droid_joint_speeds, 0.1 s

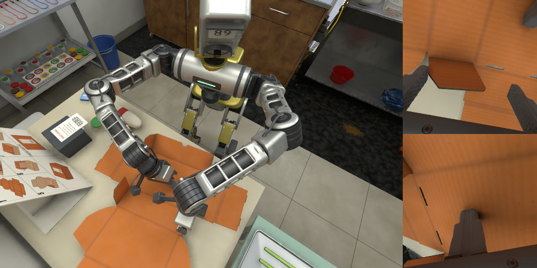R joints 94 23 -93 84 -69 62 -125, 487 29 15, 0 52 -86, 2 -86 -52, 0. L joints 118 16 -121 62 -56 84 -52, 554 126 76, 2 1 -100, -100 -2 -2, 105. Torso joints 221. Base. Camera 641 175 728, -48 -17 -86, -38 93 3

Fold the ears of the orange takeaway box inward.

[0.00, 0.00, 0.00, 0.00, 0.00, 0.00, 0.00, 1.00, 0.18, 0.07, 0.06, 0.29, 0.09, 0.14, 0.22, 0.12, 0.000, 0.000, 0.000, 0.00]
